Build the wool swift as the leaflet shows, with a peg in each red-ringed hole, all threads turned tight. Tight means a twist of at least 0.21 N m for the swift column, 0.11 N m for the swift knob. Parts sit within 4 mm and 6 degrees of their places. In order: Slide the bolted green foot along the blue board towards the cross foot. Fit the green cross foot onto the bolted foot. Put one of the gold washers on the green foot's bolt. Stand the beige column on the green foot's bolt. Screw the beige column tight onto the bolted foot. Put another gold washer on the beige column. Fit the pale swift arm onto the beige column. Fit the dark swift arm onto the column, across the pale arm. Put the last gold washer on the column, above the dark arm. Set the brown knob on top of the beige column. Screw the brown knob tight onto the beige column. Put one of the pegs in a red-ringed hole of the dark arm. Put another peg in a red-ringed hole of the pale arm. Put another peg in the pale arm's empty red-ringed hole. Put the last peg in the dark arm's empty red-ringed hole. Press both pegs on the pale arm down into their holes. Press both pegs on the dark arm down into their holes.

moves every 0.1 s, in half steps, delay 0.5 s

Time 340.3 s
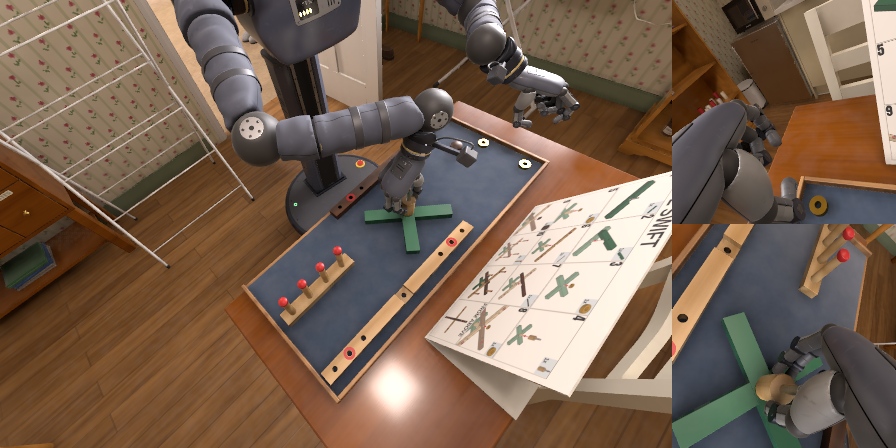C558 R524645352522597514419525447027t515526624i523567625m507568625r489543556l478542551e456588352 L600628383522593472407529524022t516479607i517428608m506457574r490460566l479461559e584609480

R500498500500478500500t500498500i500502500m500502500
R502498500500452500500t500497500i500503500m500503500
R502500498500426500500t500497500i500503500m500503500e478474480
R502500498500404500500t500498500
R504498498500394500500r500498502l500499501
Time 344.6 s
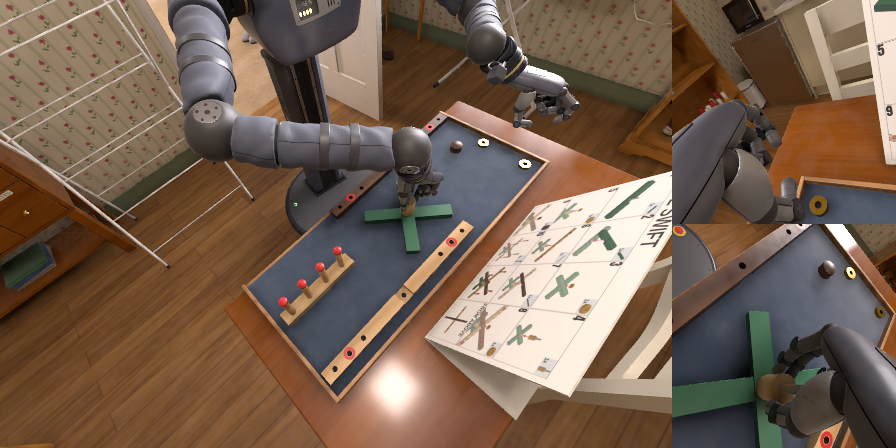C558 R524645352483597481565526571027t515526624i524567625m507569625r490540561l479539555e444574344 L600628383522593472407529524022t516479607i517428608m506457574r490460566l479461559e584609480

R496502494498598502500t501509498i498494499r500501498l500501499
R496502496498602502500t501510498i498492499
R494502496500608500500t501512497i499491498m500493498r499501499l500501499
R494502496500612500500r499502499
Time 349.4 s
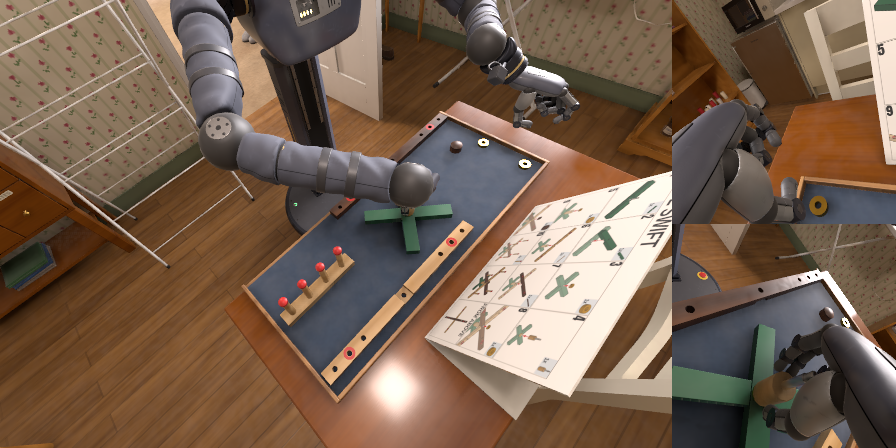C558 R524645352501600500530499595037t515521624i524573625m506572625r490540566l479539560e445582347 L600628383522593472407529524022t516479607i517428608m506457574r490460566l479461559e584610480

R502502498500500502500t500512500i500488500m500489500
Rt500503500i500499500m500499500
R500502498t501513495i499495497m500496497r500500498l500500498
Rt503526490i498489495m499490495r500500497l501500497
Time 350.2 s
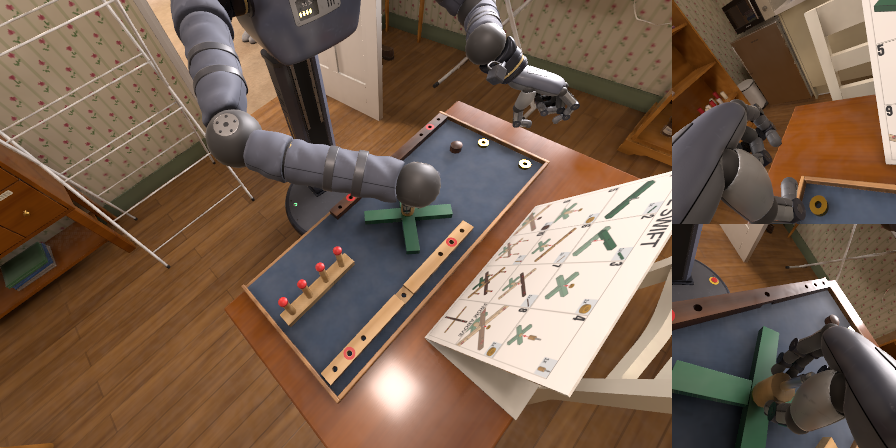C558 R524645352500600500526500596027t515526625i524567626m506568626r490540566l479539560e448582347 L600628383522593471407529524022t516479607i517428608m506457574r490460566l479461559e584610480

R500502500498502500500t503531487r500500497l500500498
R500504500498520500500
R500506500500546500500t503532487r500501497l500501498
R500506500500572500500
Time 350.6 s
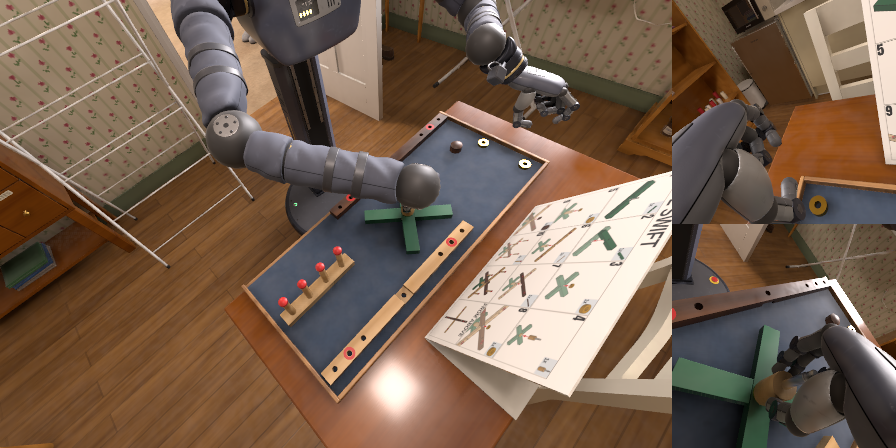C558 R524645351500600500526500596023t515529624i525567625m506567624r490540562l479540556e448582347 L600628383522593472407529524022t516479607i517428608m506457574r490460566l479461559e584610480

R498506498500590500500e418496487
R498506498500590500500r499501498l500501498
R498506498500582500500
R498506498500578500500
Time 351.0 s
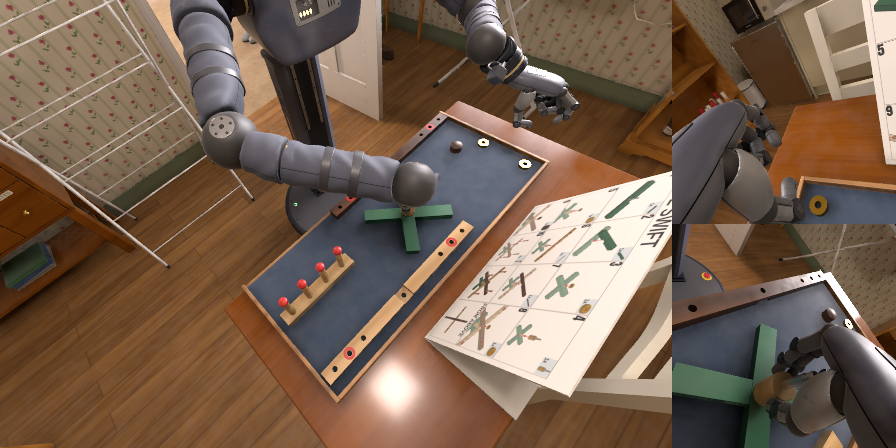C558 R524645352500600500536501593023t515528624i524566625m506567625r491540559l479540553e446582347 L600628383522593471407529524022t516479607i517428608m506457574r490460566l479461559e584610480

R498508500500576500500e458510505
R498508500500574500500e466544517
R498506500500572500500t506532487r500501500e476558522
R498506498500568500500
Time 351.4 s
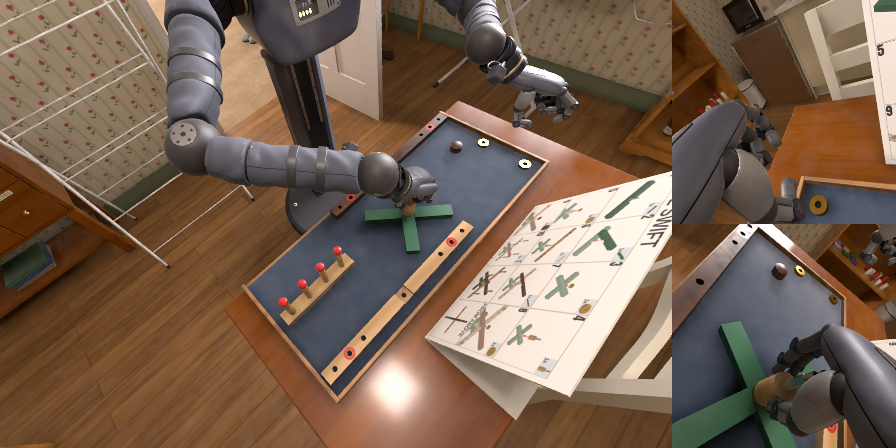C558 R524645352499600500584501555023t514528624i524566625m506567625r490542557l478541551e431581345 L600628383522593471407529524022t516479607i517428608m506457574r490460566l479461559e584610480

R498506496500554500500
R498506496500530502500
hold
hold
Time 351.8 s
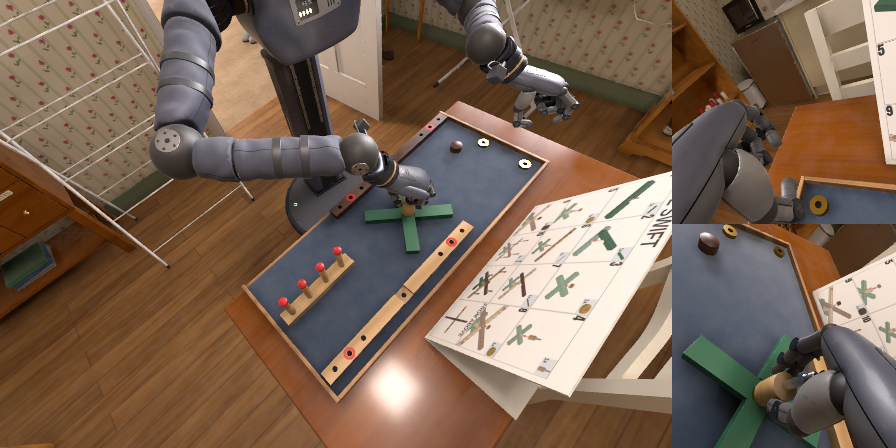C558 R524645352500600500600500503023t513528624i524566625m506567625r490542556l478542551e422584345 L600628383522593471407529524022t516479607i517428608m506457574r490460566l479461559e584609480

R498506498500526502500
R498506498500552502500
R498506498500562500500
R498506498498558500500t508532487i497483494
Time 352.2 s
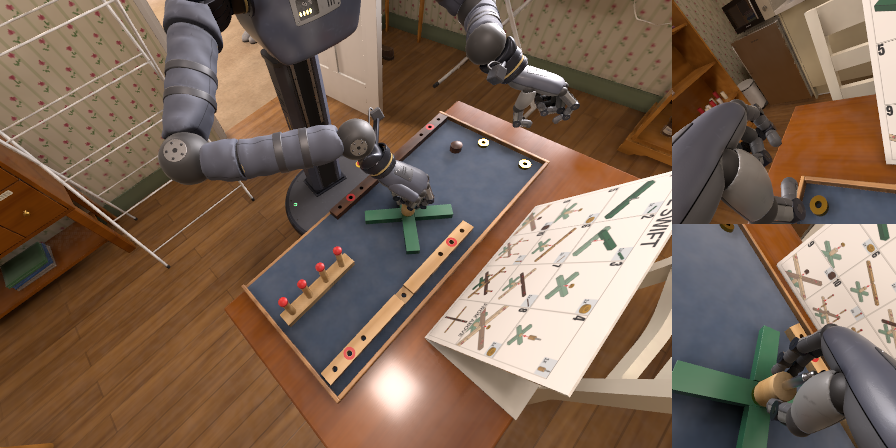C558 R524645352500600501596500472023t514528624i524566625m506567625r490543556l478542551e421590348 L600628383522593471407529524022t516479607i517428608m506457574r490460566l479461559e584610480

R498506496498538502500
R498506496500516502500
hold
Rt511533486m499483493
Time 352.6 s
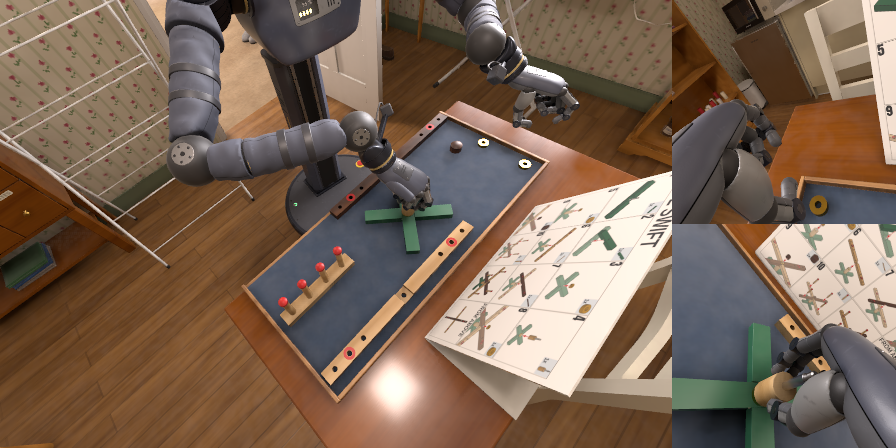C558 R524645352500600501587500451023t513528624i524566625m507567625r490543556l478542551e422593350 L600628383522593472407529524022t516479607i517428608m506457574r490460566l479461559e584610480

R496506496500506502500
R496506496500526502500
R498506498500550502500
R498506498500562502500
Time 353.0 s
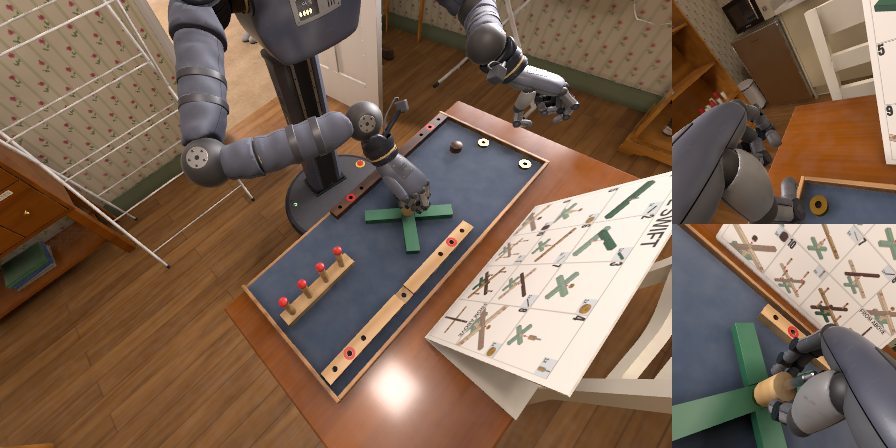C558 R524645352501600500574500433023t512528624i524565625m507567625r490543556l478542551e426598352 L600628383522593471407529524022t516479607i517428608m506457574r490460566l479461559e584610480

R498506496500560502500e546522517
R496506496500538502500t513533486
hold
R494506496500506502500t516533486
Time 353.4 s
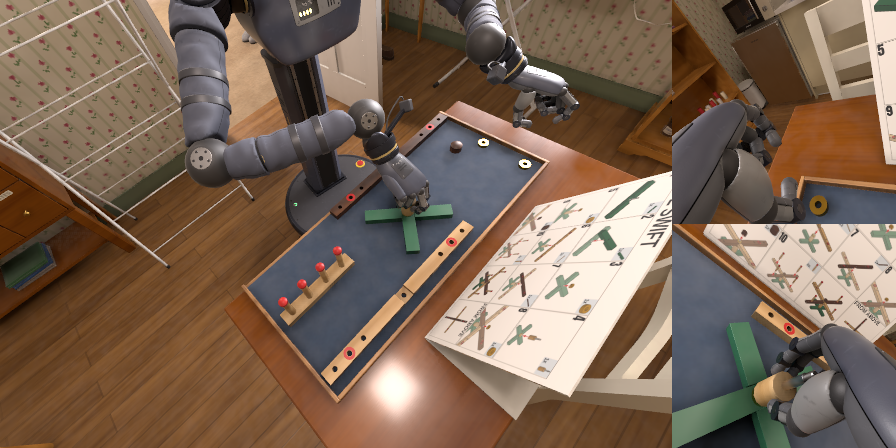C558 R524645352501600500566500425023t513528624i525565625m507567625r490543556l478542551e427599352 L600628383522593471407529524022t516479607i517428608m506457574r490460566l479461559e584610480

hold
hold
R498506498500520502500t517533486
R498506498500536502500
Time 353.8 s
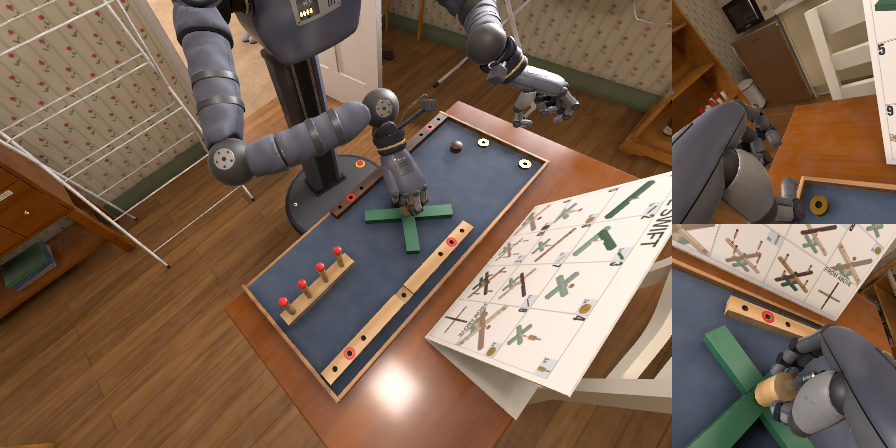C558 R525645352501600500539500408022t510529623i525564625m507568625r490543556l478542551e436603356 L600628383522593471407529524022t516479607i517428608m506457574r490460566l479461559e584610480

R496506496500540500500
R496506498500538500500
R496506498500526502500
hold
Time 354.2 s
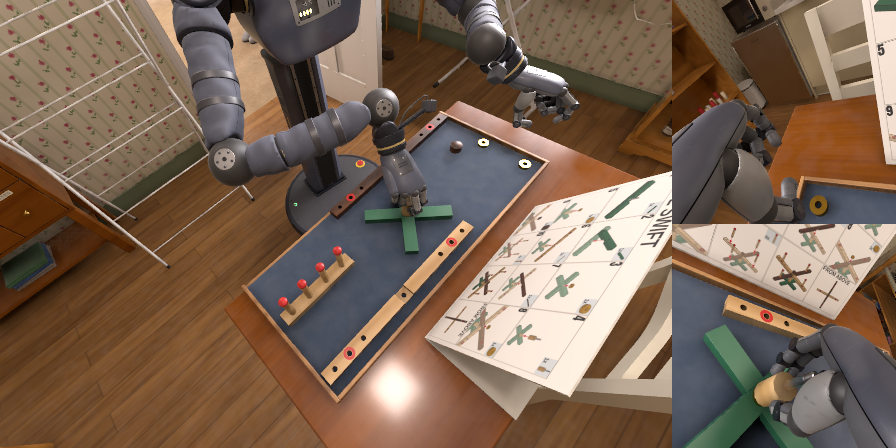C558 R524645352500600500537500407022t510529624i525565625m507567625r490543556l478542551e436603356 L600628383522593471407529524022t516479607i517428608m506457574r490460566l479461559e584610480

hold
Rt507525490i497489496m499487494
Rt494501500i500499500m500497499
Rt490478508i502509503m501508503
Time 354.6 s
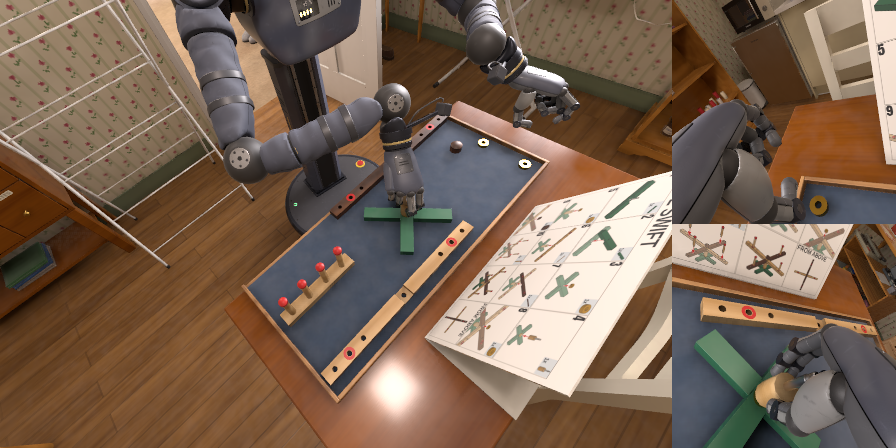C558 R525645352501600500512500401022t514528624i525564625m507568625r490543556l478542551e442606359 L600628383522593472407529524022t516479607i517428608m506457574r490460566l479461559e584610480

Rt491477507i502509502m501511503
Rt491482504i502508501m501508502
Rt491489501i501506500m500506500
Rt490487500i500508500m500507500r500500503l500499504
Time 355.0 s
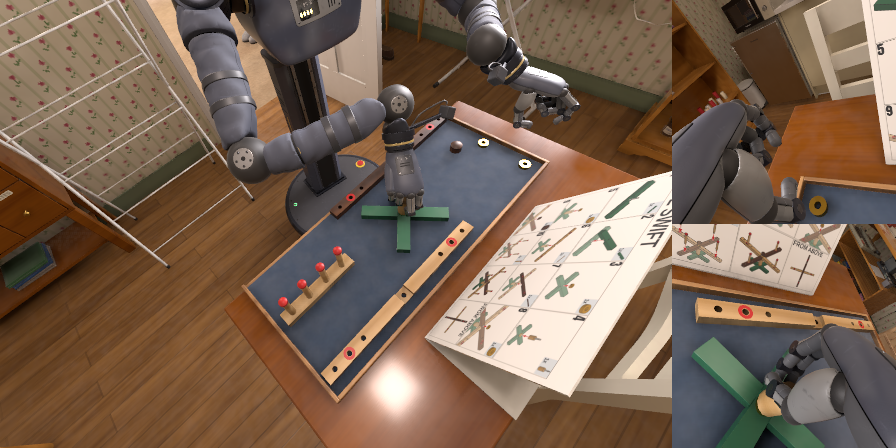C558 R525646351500600500510500401000t529549616i522556622m506559621r490543556l478542551e443606359 L600628382522593472407529524022t516479607i517428608m506457574r490460566l479461559e584610480

Rt492490499i499507500m500504500r500499504l500499503
Rt494492500r500498507l501498505
Rt500499500r500499504l500500503
Rt502503501r500501503l500500503
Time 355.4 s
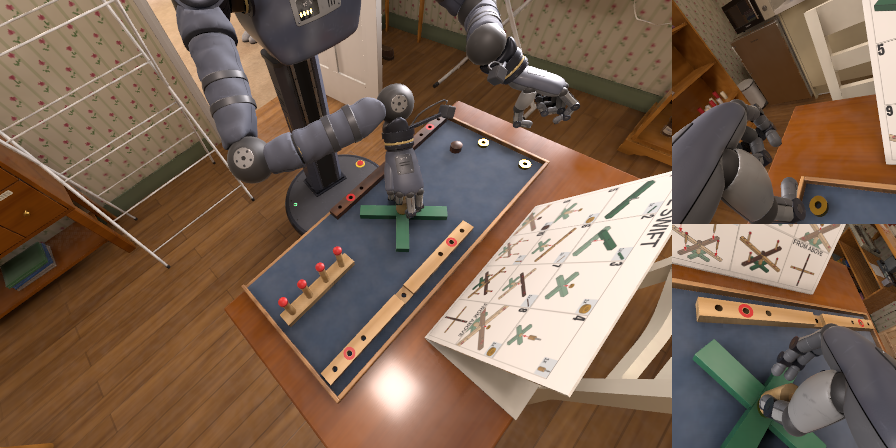C558 R525646352500600500510500400028t521526624i525567625m507571625r490543556l478542551e443606360 L600628383522593472407529524022t516479607i517428608m506457574r490460566l479461559e584610480

Rt503504500r500500502l500500502
Rr500500502
Rt501501500l500500501
Rr500499501l500500501
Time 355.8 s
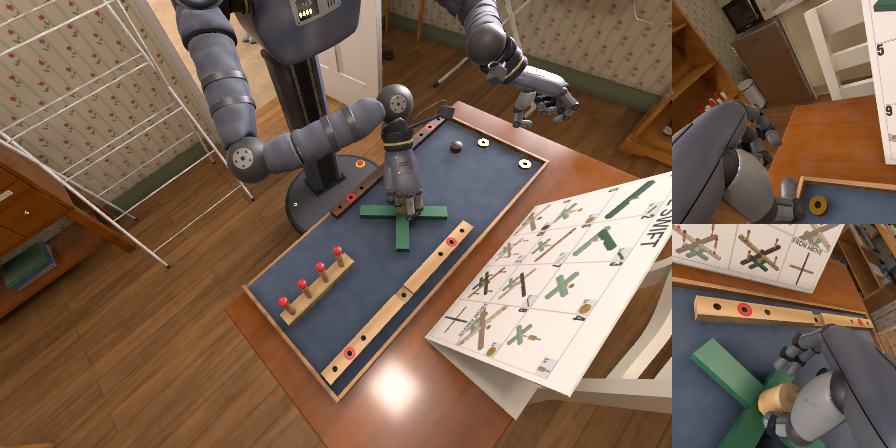C558 R524646352500600500510500400046t512514624i524574625m507575625r490541562l479540555e443607360 L600628383522593472407529524022t516479607i517428608m506457574r490460566l479461559e584610480

Rr500499501
Rr500499501 Lt501501503i500496505m500500504
Lt501510513i501486514m499498521
Rl501499501 Lt501522517i503475516m499477542
Lt500529512i504476510m500445544
Lt500522503i506484502m501447527
Lt498511499i505493499m501464507
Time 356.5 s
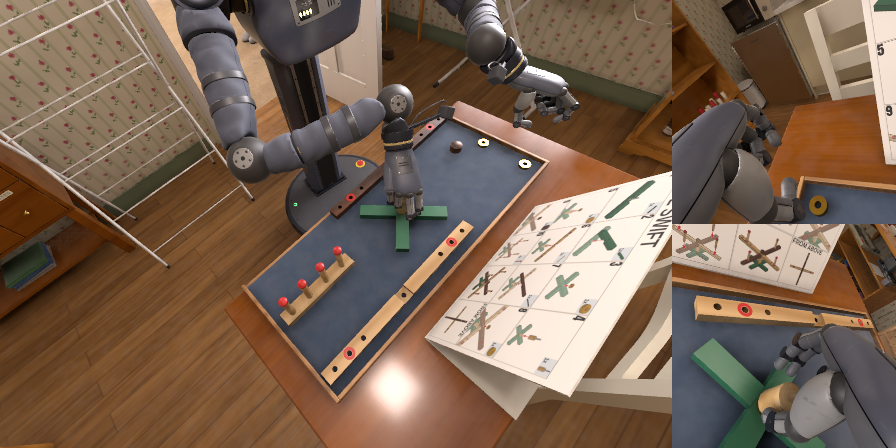C558 R524646352500600500510500400042t515518624i524575625m507575625r490540565l478540559e443607360 L600628383522593472407529524022t516479607i517428608m506457574r490460566l479461559e584610480

Lt498504499m501483499
hold
Lm500496500
hold
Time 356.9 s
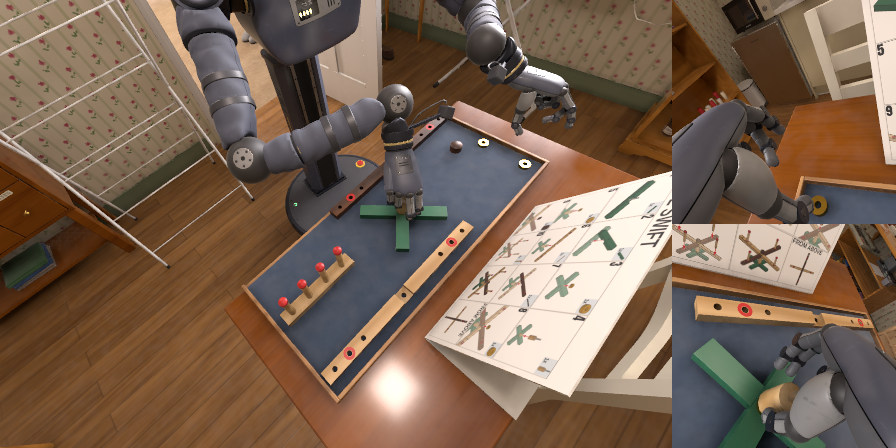C558 R524646352500600500510500400042t515518624i524575625m507575625r490540566l479539559e443607360 L600628383522593472407529524068t518500624i519401625m505433618r490460566l479461559e584610480

hold
R500490500t500498500i500503500m499502500 L500500502502510506500t499491501i500504501m500505500
R500478500 L500500504504520514500t499484501i500512501m500512500
R500464500e506482488 L500502508506528520500t500485501i500513501m500512500
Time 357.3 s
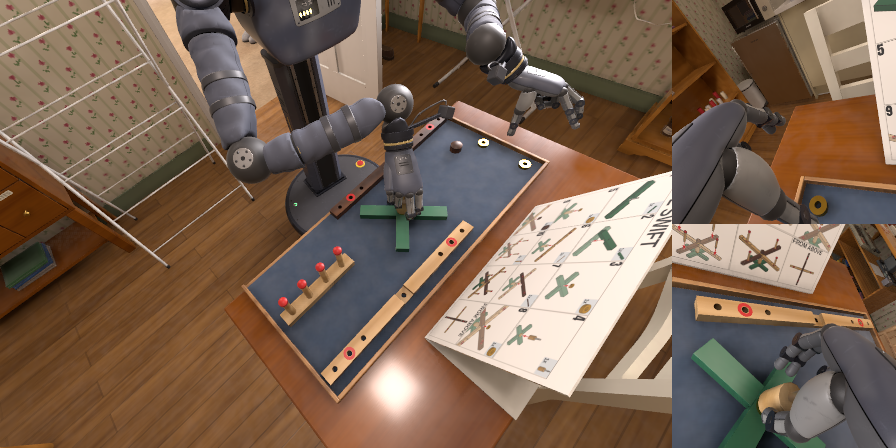C558 R524646352500600500510500400042t515518624i524575625m507575625r490540566l479539560e443607360 L600628383522593472407529524096t516512623i524395624m506394625r490460566l479461559e584610480

R500454502 L498508510508534526500t500488500i500511500m500512500
R498448500 L496518512507540530500t500487500i500510500m500512500
R500446500 L496528512503542530500t500493500i500510500m500512500
R496442498496500496500 L496536512498538528500t500494500i500510500m500512500
R488442496490500490500 L496544510498532524500t500497500i500504500m500505500
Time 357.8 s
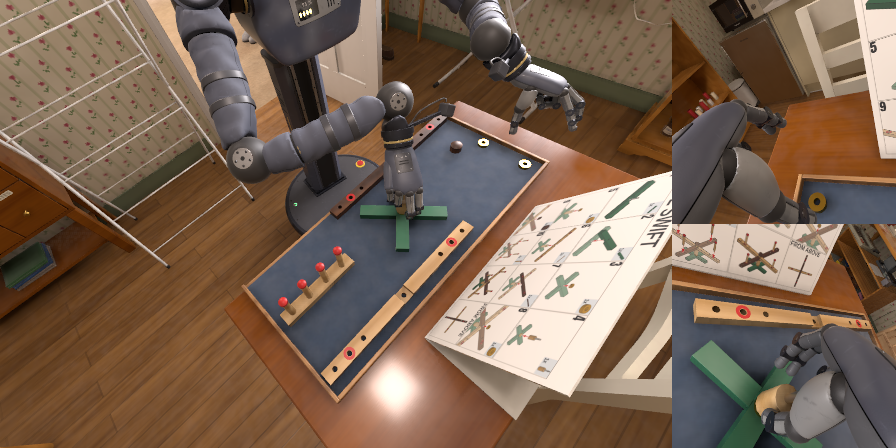C558 R524644351500600500510500400045t515517624i524577625m506577625r490540566l479539560e443606359 L600628383515595472408524531089t515503624i524401626m506399625r490460566l479461559e585608482

R464446483482502484500 L498550508496524520500t500497500i500505500m500504500e502490522
R439450469478500478500 L498550504496518516500t500501500i500501500m500501500
R421460459478500478500e394482478 L500546502498512510500t500496499i500504499m500504499r500499499l500499499
R413470454480500484500e386478484 L498540502498508506500t500498500i500501500m500501500r500500501l500499501
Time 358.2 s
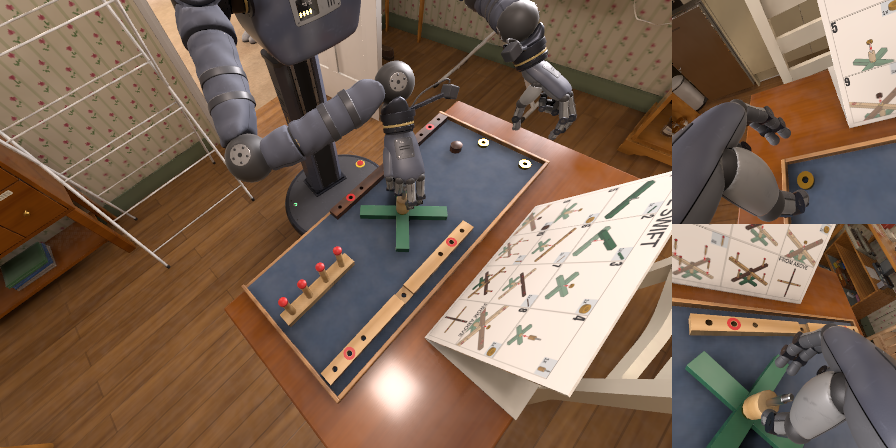C558 R524633352500600500509500400046t515516624i524578625m506577625r490540566l479539560e445602356 L598632385488596476418504557057t515488624i524416626m506415625r490460566l479461559e589603491

R411478450484500492500e386474494 L498524502498504504500t500496500i500503500m500502500r500499500l500499500
R411484450486502496500e388472504 Lt500500501i500499500m500499500r500500501l500500501
R413488450490502500500e394464508 L502500500500500500500t500501500
R413492450494502504500 Li500499500
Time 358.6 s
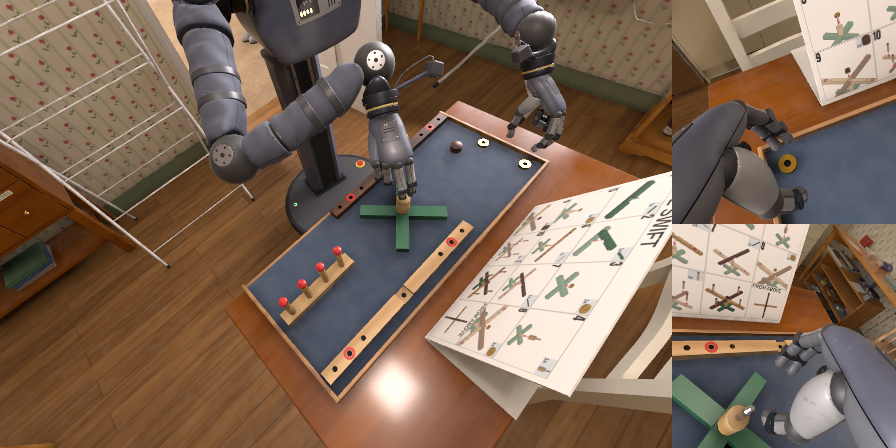C558 R517621348512599488509487401046t515516624i524578625m506577625r490540566l479539560e436599353 L597642387469592478431494572048t515485624i524422626m506422625r490460566l479461559e590601496

R413494448496502508500
R413496448496502510500
R413498450498502510500
R413502448498502510500
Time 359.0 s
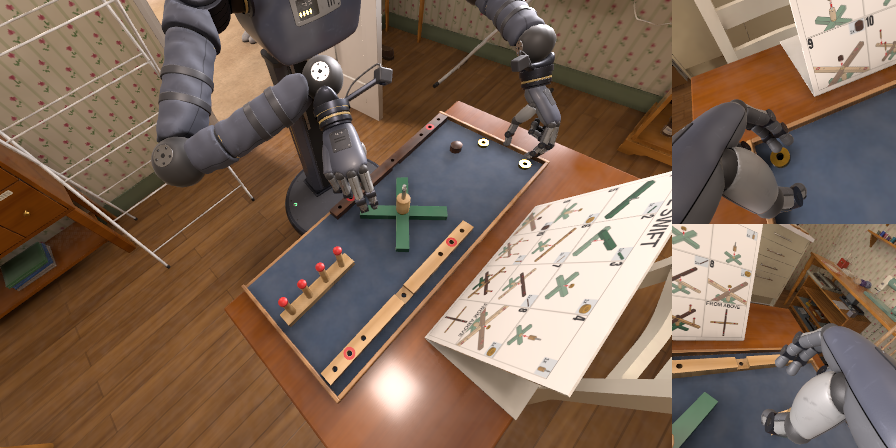C558 R499615336520595475507473404046t515516624i524578625m506577625r490540566l479539560e411593351 L597648387465591478434492575043t515482624i524424626m506424625r490459566l478460559e589602497

R417506449498502508500
R425508455498500506500
R443512467496500504500
R462514479494500500500
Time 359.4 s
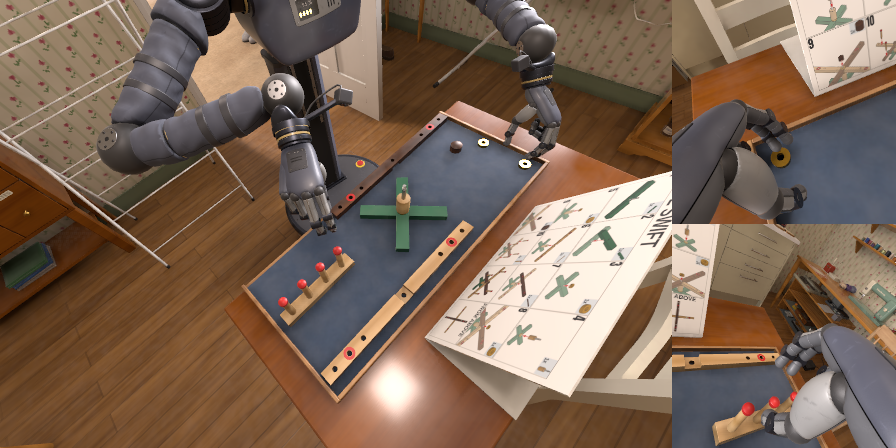C558 R479614325515595471507470405046t515516624i524578625m506577625r490540566l479539560e390584355 L597648387465591478434492575046t515483624i524423625m506423625r490460566l478461560e589602497

R480512490
R494504496
hold
hold
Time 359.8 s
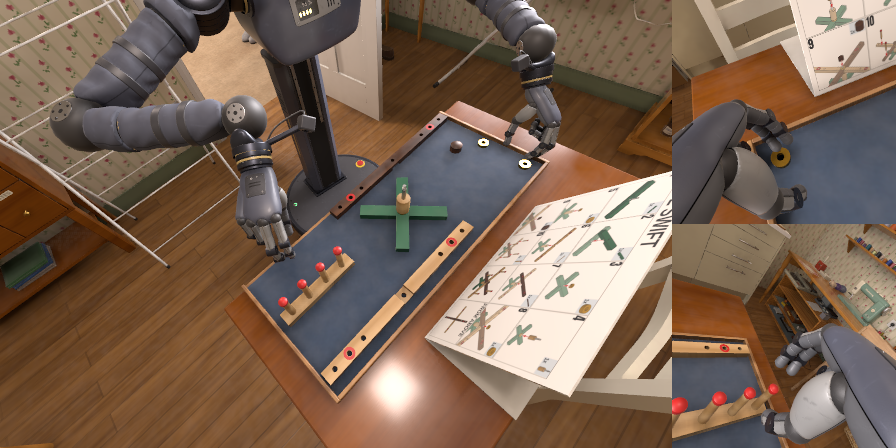C558 R461615314509595470508469405046t515516624i524578625m506577625r490540566l479539560e374574362 L597648387465591478434492575046t515483624i524423626m506423625r490460566l478461560e589602497

L500516502
L500528502
L498530502500502500500
L500522500
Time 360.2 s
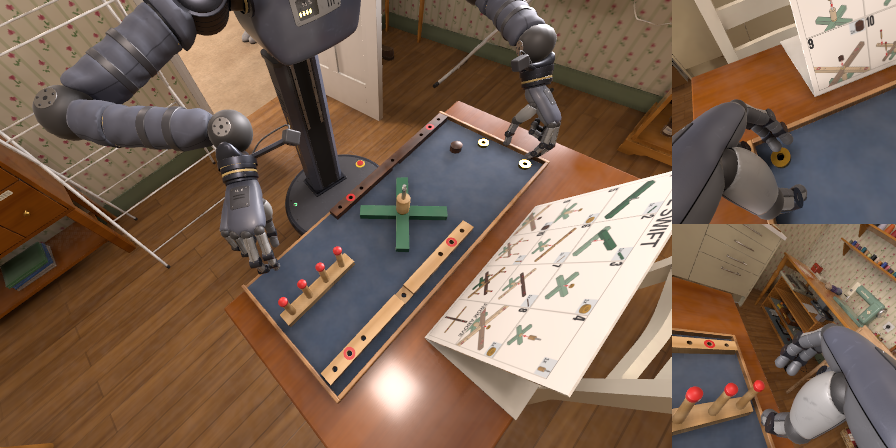C558 R456617311509594468508467406046t515516624i524578625m506577625r490540566l479539560e370571365 L597648387465591478434492575046t515483624i524423626m506423625r490460566l478461560e589602497

L500518500
L498514500
L490508500
L480504500
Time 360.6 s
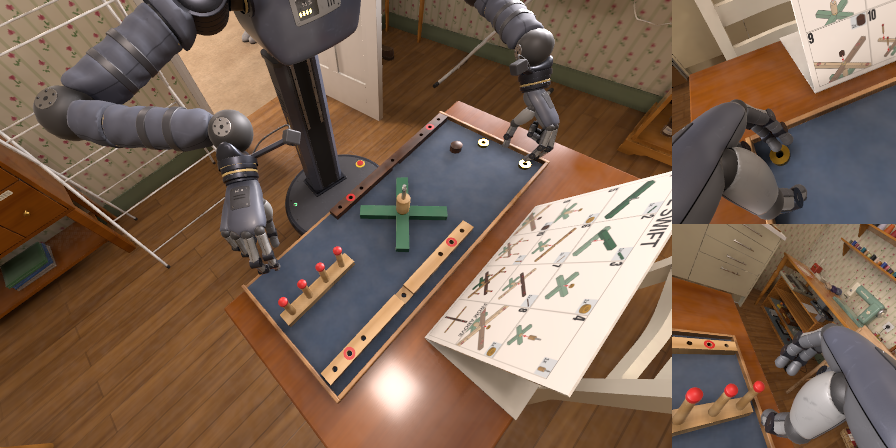C558 R456617311509594467508467406046t515516624i524578625m506577625r490540566l479539560e371571365 L597651388465591478434492575046t515483624i524423626m506423625r490460566l478461560e588603497

L474504502
L474502502m500500501
L482502502
hold
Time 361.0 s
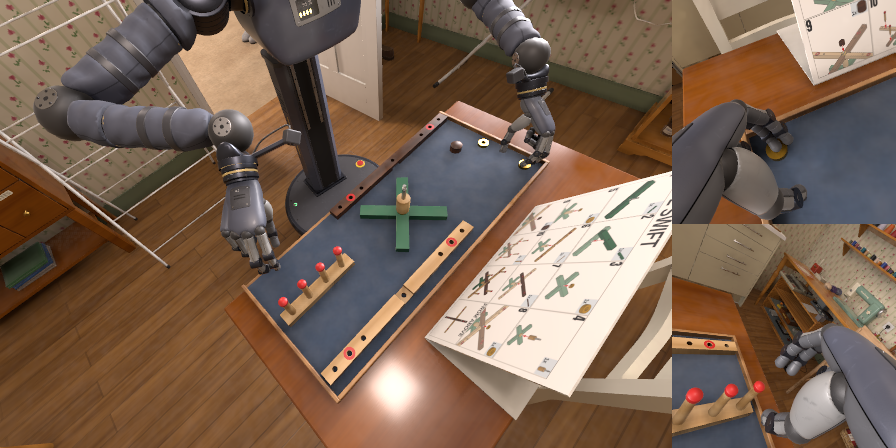C558 R456617311509594467508467406046t515516624i524578625m506577625r490540566l479539560e371571365 L597655388465591479434492575046t515483624i524423626m506423625r490460566l478461560e587604497

hold
hold
L500494500
L500482500
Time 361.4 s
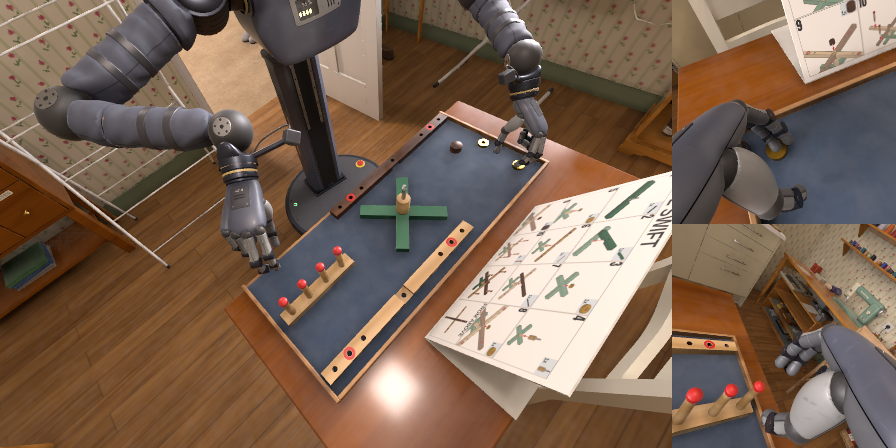C558 R456617311509594467508467406046t515516624i524578625m506577625r490540566l479539560e371571365 L592655388465591478434493575046t515483624i524423626m506423625r490460566l478461560e587605497

L500468500
L500464500
L500476500
hold
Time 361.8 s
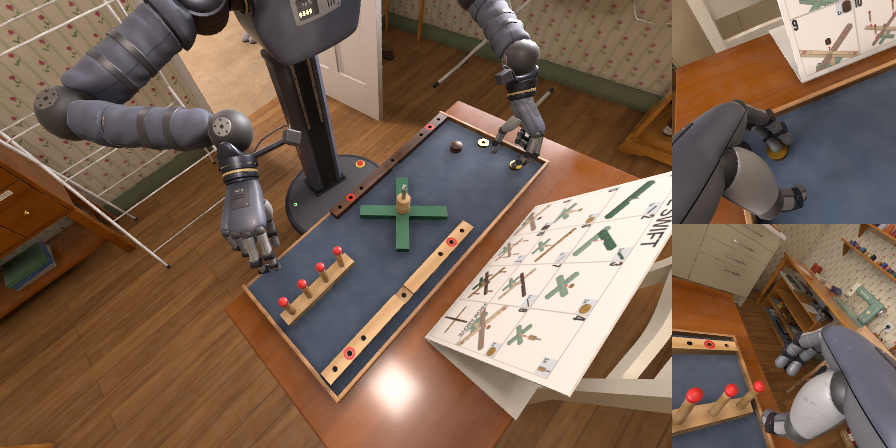C558 R456617311509594467508467406046t515516624i524578625m506577625r490540566l479539560e371571365 L592655388465591478434493575045t515483624i524423626m506423625r490460566l478461560e586606497

hold
hold
Lt500501500i500498500m500501499
Lt500507501i498492501m499510495
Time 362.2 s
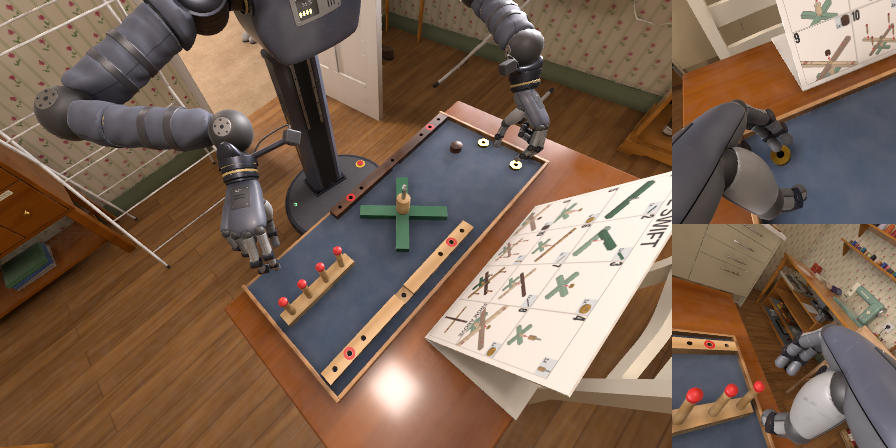C558 R456617311509594467508467406046t515516624i524578625m506577625r490540566l479539560e371571365 L592649388465591478434492575046t515483624i524423626m506423626r490460566l478461560e588604498

Lt500513501i496481501m499525480
Lt500523500i494480500m500531460
Lt501521498i495484498m501519462
Lt500513498i495491498m501508475
Lt500506498i497495498m501501489
Lm500501494
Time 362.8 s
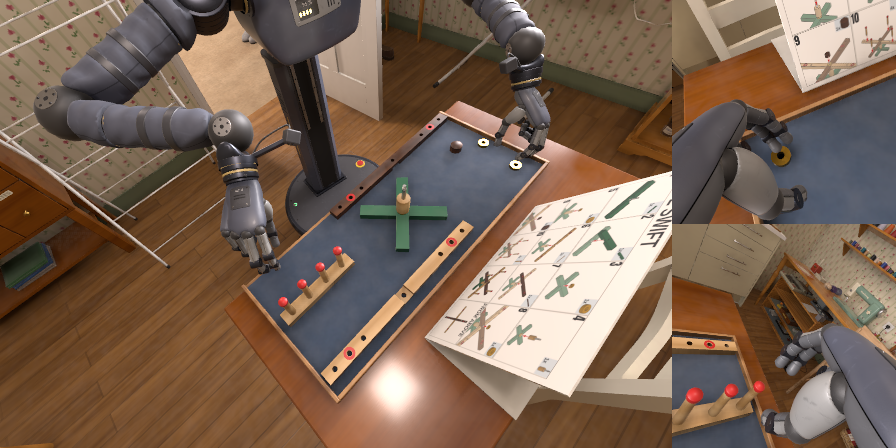C558 R456617311509594467508467406046t515516624i524578625m506577625r490540566l479539560e371571365 L592648388465591479434492575047t515485625i523420626m506426624r490460566l478461560e588603498

hold
Li500499500m500500498
hold
hold
